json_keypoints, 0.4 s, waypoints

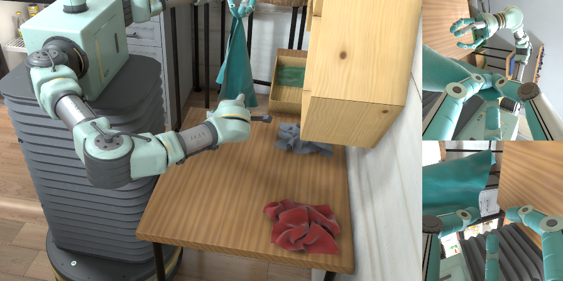R 476 -77 196, -16 87 -47, -42 -49 -77, 40, tips 0 -28 146, 24 14 147, -24 14 146. L 470 86 425, -7 -86 -50, 46 -47 75, 0, tips 0 5 148, 5 -4 148, -9 -5 150. Base. Camera 622 -1022 846, -16 77 -62, 98 21 0
{"right": {"points": [495.3, -181.4, 252.7, 488.8, -62.6, 219.1, 464.0, -91.8, 173.5], "thumb": [0.0, -27.7, 146.2], "index": [24.2, 13.8, 146.5], "middle": [-24.2, 13.6, 146.2]}, "left": {"points": [478.1, 189.7, 485.0, 474.8, 81.3, 432.6, 465.7, 90.7, 417.5], "thumb": [0.0, 4.9, 147.8], "index": [4.9, -4.2, 147.6], "middle": [-8.8, -5.2, 149.7]}, "base": [0.0, 0.0, 0.000]}

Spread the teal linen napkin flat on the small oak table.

{"right": {"points": [495.3, -181.6, 252.6, 488.8, -62.8, 219.1, 464.0, -91.9, 173.5], "thumb": [0.0, -27.3, 146.2], "index": [23.7, 13.5, 146.5], "middle": [-23.7, 13.5, 146.2]}, "left": {"points": [478.2, 189.7, 485.0, 477.8, 78.3, 437.4, 462.9, 93.7, 412.7], "thumb": [0.0, -11.0, 138.9], "index": [-14.1, 7.7, 134.1], "middle": [14.3, 8.3, 134.0]}}
